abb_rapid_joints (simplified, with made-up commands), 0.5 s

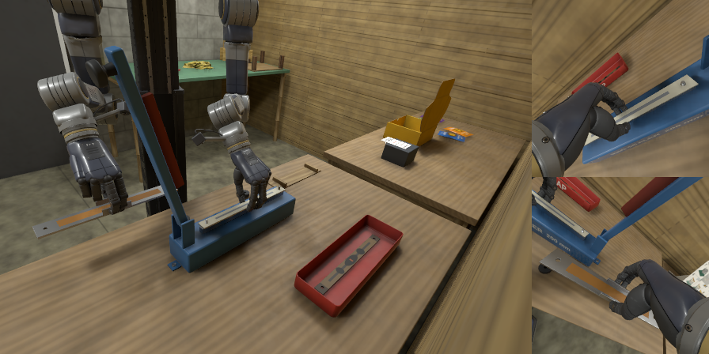R joints 11 -6 3 116 17 -77 -27, 406 -220 933, 0 0 -100, 97 26 0, 32, tips 16 22 124, 24 69 125, 7 69 125, -10 43 56, -22 42 51. L joints -9 5 -22 96 -28 -74 50, 461 83 886, 4 1 -100, -96 -29 -4, 19, tips 15 -26 124, 24 -59 126, 6 -60 125, -10 -42 56, -22 -42 51. Torso joints 694. Base. Camera 999 -230 1325, -72 48 -50, 50 86 10
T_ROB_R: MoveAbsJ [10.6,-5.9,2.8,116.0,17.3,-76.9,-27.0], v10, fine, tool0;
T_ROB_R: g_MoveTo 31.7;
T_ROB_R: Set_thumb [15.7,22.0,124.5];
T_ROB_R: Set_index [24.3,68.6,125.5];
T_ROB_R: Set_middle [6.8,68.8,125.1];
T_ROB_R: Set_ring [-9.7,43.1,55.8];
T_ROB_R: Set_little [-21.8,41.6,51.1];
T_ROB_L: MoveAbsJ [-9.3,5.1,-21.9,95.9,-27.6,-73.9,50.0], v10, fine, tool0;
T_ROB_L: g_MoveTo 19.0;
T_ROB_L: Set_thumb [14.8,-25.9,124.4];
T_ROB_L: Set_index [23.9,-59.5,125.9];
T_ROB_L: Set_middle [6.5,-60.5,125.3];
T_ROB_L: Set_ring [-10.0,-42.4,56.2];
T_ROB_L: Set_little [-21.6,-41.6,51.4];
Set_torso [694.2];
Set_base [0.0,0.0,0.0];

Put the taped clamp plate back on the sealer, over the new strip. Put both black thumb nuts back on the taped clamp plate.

T_ROB_R: MoveAbsJ [10.6,-5.9,2.8,116.1,17.3,-77.0,-26.9], v10, fine, tool0;
T_ROB_R: g_MoveTo 16.7;
T_ROB_R: Set_thumb [18.1,58.9,110.5];
T_ROB_R: Set_index [21.2,48.8,119.3];
T_ROB_R: Set_middle [5.8,52.7,119.0];
T_ROB_R: Set_ring [-9.8,42.5,56.0];
T_ROB_R: Set_little [-21.2,40.8,51.8];
T_ROB_L: MoveAbsJ [-9.3,4.9,-21.9,95.3,-27.8,-73.2,50.4], v10, fine, tool0;
T_ROB_L: g_MoveTo 5.4;
T_ROB_L: Set_thumb [15.8,-25.8,124.4];
T_ROB_L: Set_index [23.9,-58.4,125.9];
T_ROB_L: Set_middle [6.5,-59.3,125.3];
T_ROB_L: Set_ring [-10.1,-42.7,55.9];
T_ROB_L: Set_little [-21.0,-40.7,52.2];
Set_base [0.2,-0.1,0.0];
